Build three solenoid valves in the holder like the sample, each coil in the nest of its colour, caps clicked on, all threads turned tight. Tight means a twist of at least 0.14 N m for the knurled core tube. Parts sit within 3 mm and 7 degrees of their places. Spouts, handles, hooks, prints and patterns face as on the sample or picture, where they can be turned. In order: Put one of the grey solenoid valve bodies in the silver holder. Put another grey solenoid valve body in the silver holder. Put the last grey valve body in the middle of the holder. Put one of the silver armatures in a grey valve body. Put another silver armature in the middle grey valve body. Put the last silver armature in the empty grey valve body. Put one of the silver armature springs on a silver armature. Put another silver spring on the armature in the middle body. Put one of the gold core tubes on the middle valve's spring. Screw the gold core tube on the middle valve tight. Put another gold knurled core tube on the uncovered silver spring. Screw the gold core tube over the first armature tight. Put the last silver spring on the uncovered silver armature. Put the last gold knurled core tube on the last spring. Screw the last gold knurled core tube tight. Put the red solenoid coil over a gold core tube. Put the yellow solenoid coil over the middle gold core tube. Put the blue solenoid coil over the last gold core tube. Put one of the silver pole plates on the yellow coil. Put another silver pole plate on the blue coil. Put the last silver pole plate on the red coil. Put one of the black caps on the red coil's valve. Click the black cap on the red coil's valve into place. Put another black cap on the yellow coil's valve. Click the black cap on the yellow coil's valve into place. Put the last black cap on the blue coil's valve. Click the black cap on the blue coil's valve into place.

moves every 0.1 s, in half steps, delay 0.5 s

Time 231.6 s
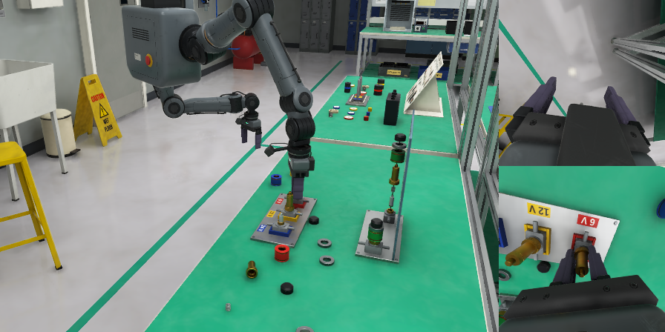C524 R536664564500600500505500600027e501528584 L503700773500600500561500421094e415645755

hold
R503500499500522500500
R503500499500540500500
R500500500500530500500
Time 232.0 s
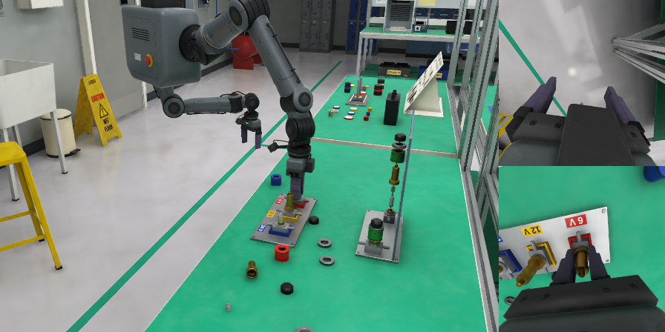C524 R536664564500600500537500593027e499529583 L503700773500600500561500421094e415645755

R500500500500512500500
hold
hold
R500500500500502500513
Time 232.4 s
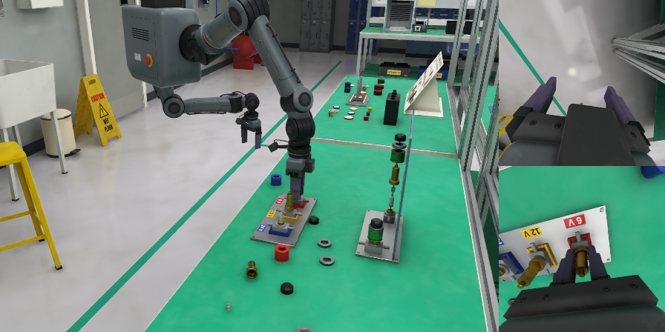C524 R536664564500600500544500590027e498530582 L503700773500600500561500421094e415645755

hold
hold
hold
hold
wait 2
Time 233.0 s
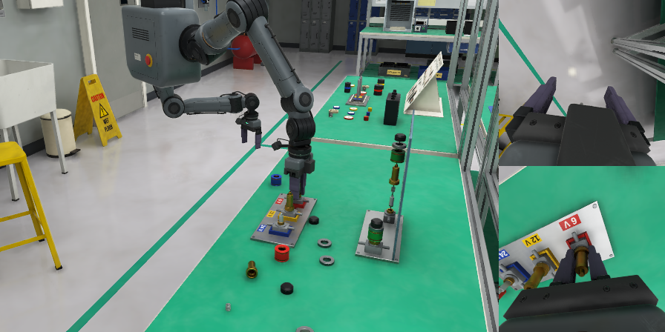C524 R536664563500600500555500583027e498530581 L503700773500600500561500421094e415645755

hold
R500486500
R500470500
R500452500
R500436500
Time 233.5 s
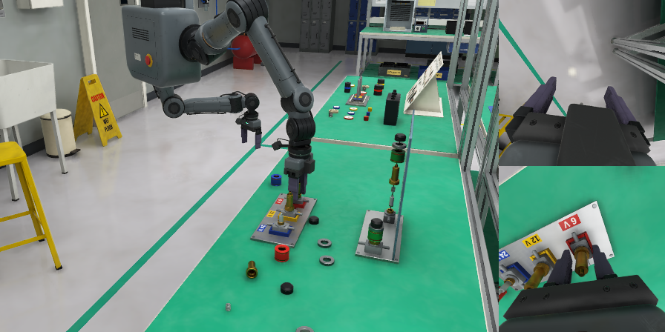C524 R536664563500600500556500583040e498530581 L503700773500600500561500421094e415645755

R500430500e476450520
R500432500e479452522
R500450500
R500470500
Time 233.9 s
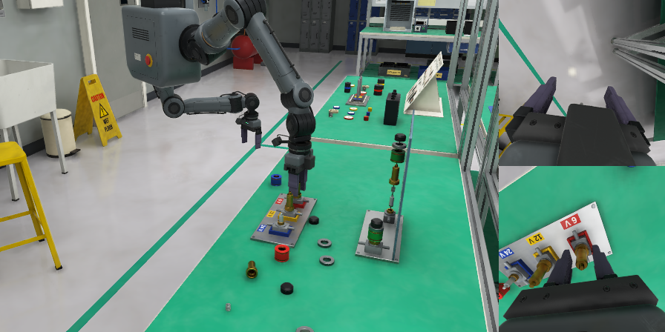C524 R536659564500600500556500583040e496528582 L503700773500600500561500421094e415645755

R499486502
hold
R500500500
hold
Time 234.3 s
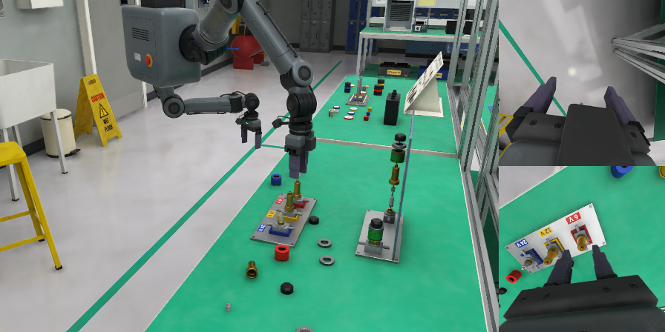C524 R536644563500600500556500583040e491517586 L503700773500600500561500421094e415645755

B499499499
B493495494
B481488485
B469481476
B459474468
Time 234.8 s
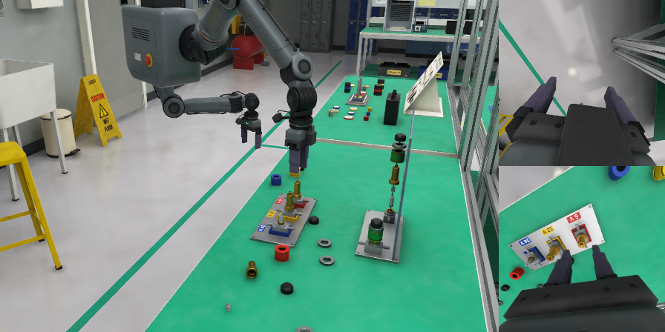C524 R536642564500600500556500583040e489515587 L503700773500600500561500421094e415645755

B454469464
B454467463
B458469465
B465473471
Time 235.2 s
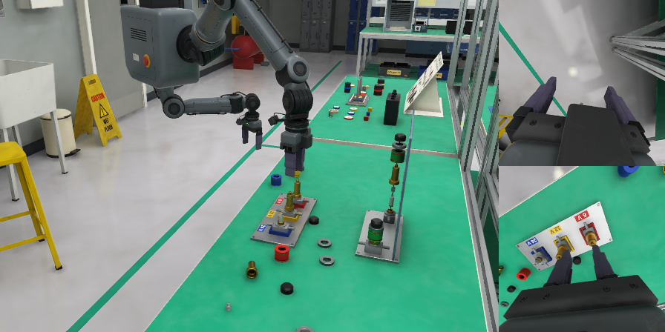C524 R530642555500600500558500581040e486515582 L504699766500600500559500419094e415645751

B476481479
B488491489
hold
hold
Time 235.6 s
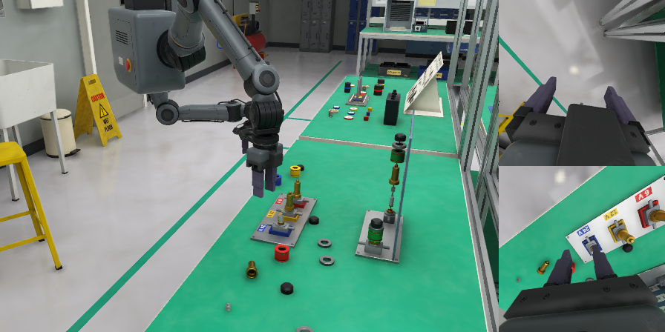C524 R506642520500600500567500574040e466515554 L503700732500600500550500413094e413645729

hold
hold
hold
hold
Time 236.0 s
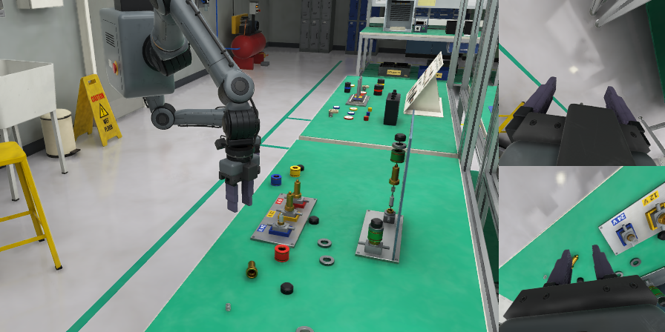C524 R493641503500600500571500571040e452515536 L501700715500600500545500411094e411645715

hold
hold
hold
hold
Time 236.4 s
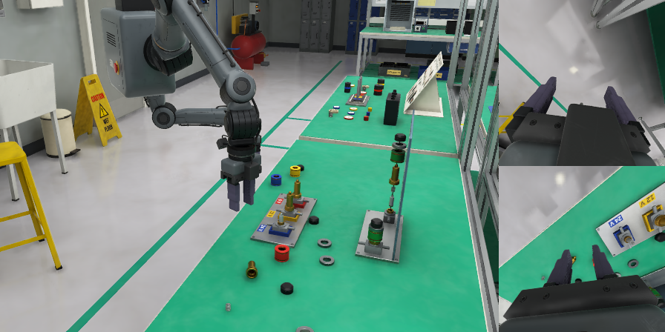C524 R494642505500600500571500571040e453515537 L502700717500600500545500411094e412645716

L500504500
R500498500e498502503 L500508500e500508500
Re494506506 L500514500e500516500
Re492508509 L500518500e500522500
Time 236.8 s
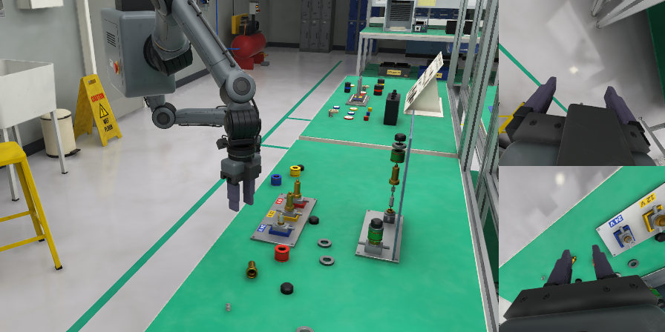C524 R494642505500600500571500571040e453515537 L502700717500600500545500411094e411645716

Re493510512 L500524500e500526500
Re492512514 L500528500e500530500
Re491512515 L500532500e500532500
Re491514515 L500534500e500536500
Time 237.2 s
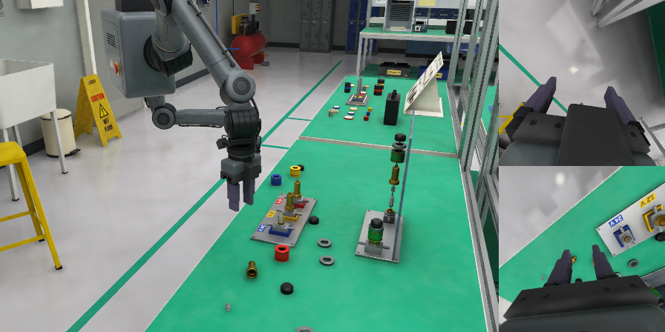C524 R494642505500600500571500571040e452515537 L502701717500600500545500411094e411645716

Re488518516 L500538500e500540500
Re488520519 L500540500e500542500
Re488520519 L500542500e500542500
Re488520519 L500542500e500542500
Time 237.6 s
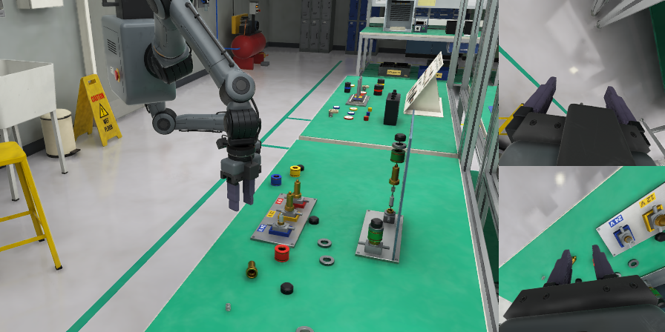C524 R494642505500600500571500571040e451517540 L502707717500600500545500411094e411651716

Re490520520 L500542500e500542500
Re492522521 L500540500e500542500
Re479530508 L499538502e500540500
Re460546489 L500536500e500536500
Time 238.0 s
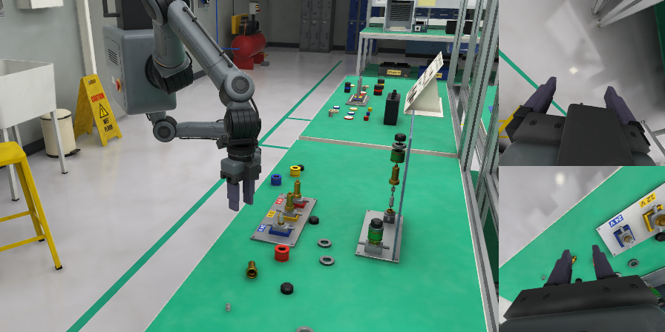C524 R494642505500600500571500571040e448521543 L502716717500600500545500411094e411659716

Re453552478 L500532500e500534500
Re462550481 L498530499e500530500
Re473540486 L500526500e500524500
R502502501e483532490 L502520501e500520500
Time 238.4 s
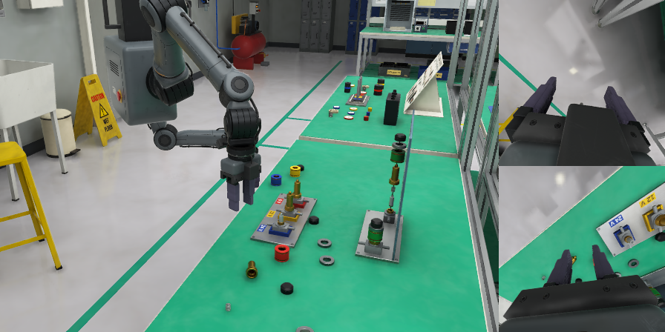C524 R494642505500600500571500571040e446526548 L502725717500600500545500411094e411669716

Re490522494 L502514501e500514500
R500502500 L500510500e500510500
hold
hold
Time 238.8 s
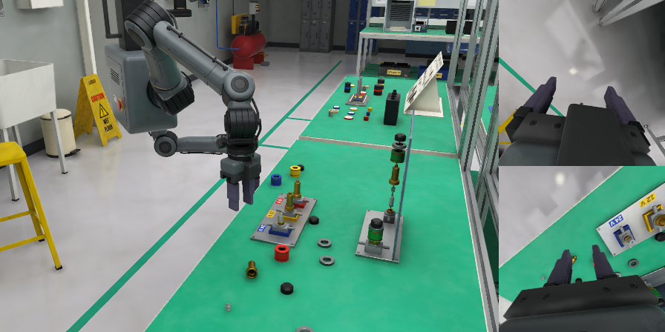C524 R494641505500600500571500571040e437536545 L502732717500600500545500411094e411676716

hold
hold
R498502485500500500490e496514488
R497502467e496524479
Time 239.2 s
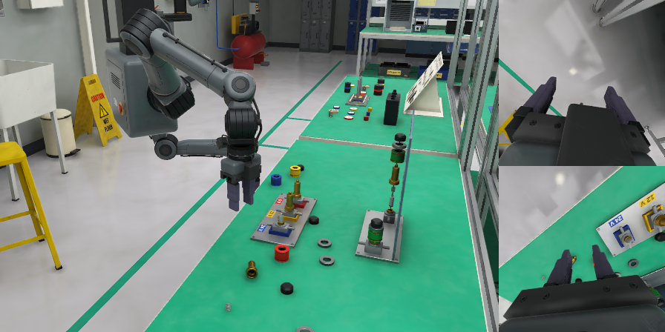C524 R494642505500600500571500571040e434541543 L502735717500600500545500411094e411680716

R494500445e512520481
R492500425
R491500412
R490502405
R490502402
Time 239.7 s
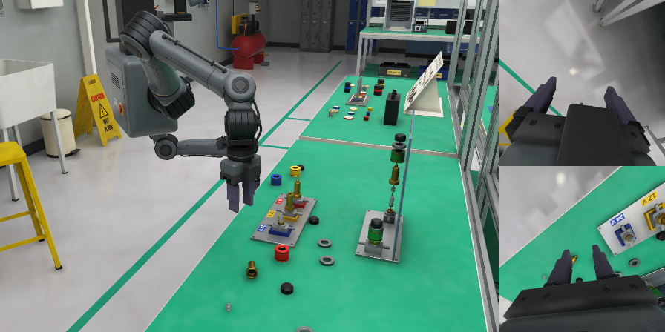C524 R494642503500600500571500571040e434542542 L502735717500600500545500411094e411680716

R489504404
R489510404
R490518405
R490532409
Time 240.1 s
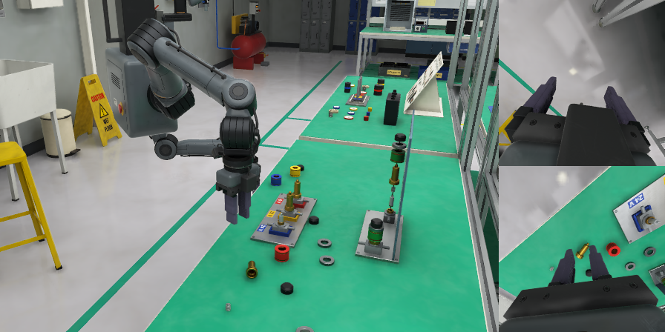C524 R492642486500600501571500571030e439546539 L502735717500600500545500411094e411680716

R491546415
R493562432
R495574450
R499568471
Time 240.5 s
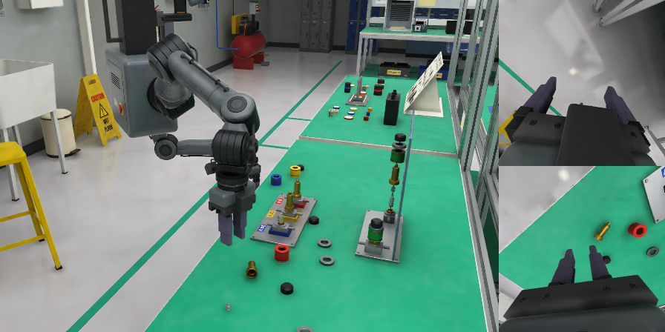C524 R489643464500600501571500571030e451554534 L502735717500600500545500411094e411680716

R500554488
R499536494
R499520497
R501508498
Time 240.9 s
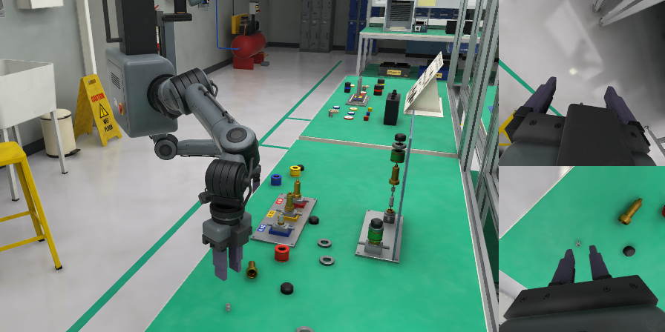C524 R487654448500600501570500571030e463574527 L502735717500600500545500411094e411680716

hold
hold
hold
R500510500
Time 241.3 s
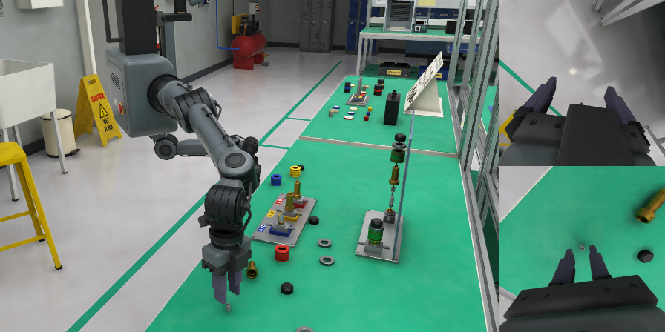C524 R487664445500600500570500571030e465585525 L502735717500600500545500411094e411680716

R500520500
R501526503
R500528500
R500524500
R500516500
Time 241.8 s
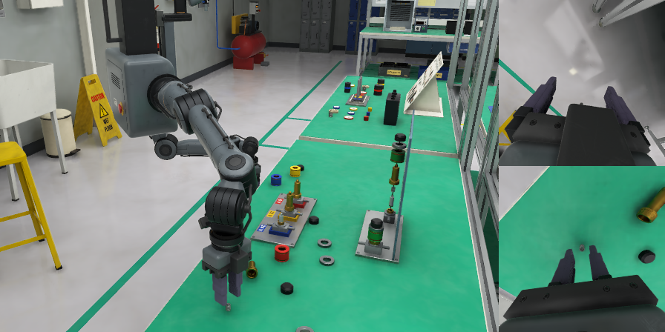C524 R487665445500600500571500571030e465586525 L502735717500600500545500411094e411680716

R500508500
hold
hold
R500500500500500500470
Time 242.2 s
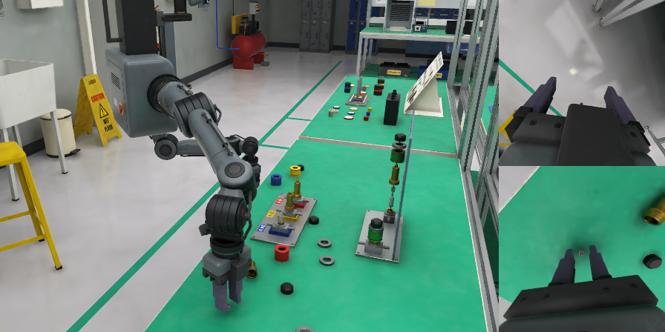C524 R487670445500600500571500571030e465589525 L502735717500600500545500411094e411680716

hold
hold
hold
hold
hold
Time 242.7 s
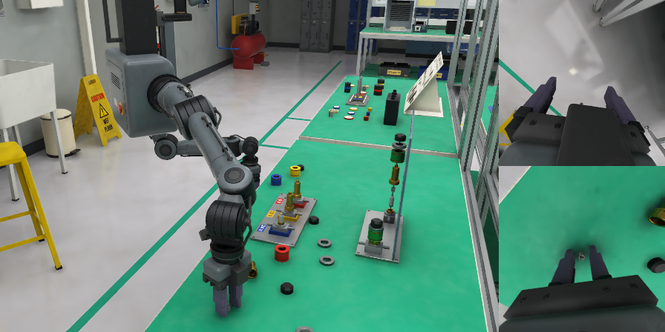C524 R487672445500600500571500571030e465590525 L502735717500600500545500411094e411680716

hold
hold
R500484500500498500500
R501466503500494500500
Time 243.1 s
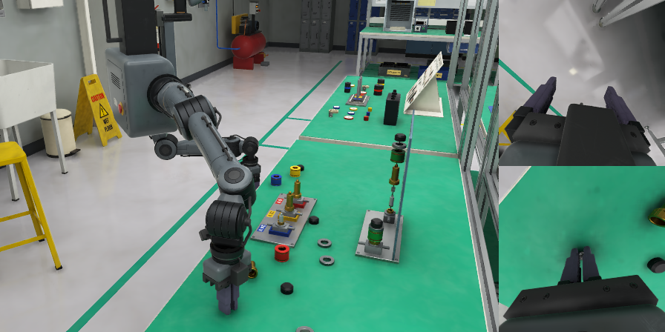C524 R487672445500600500571500571010e465590525 L502735717500600500545500411094e411680716

R504444509500486500500e493444507
R510428522500476500500e487420513
R519428545500470500500
R531440568503470499500
R536456583503468499500
R538472591502468501500
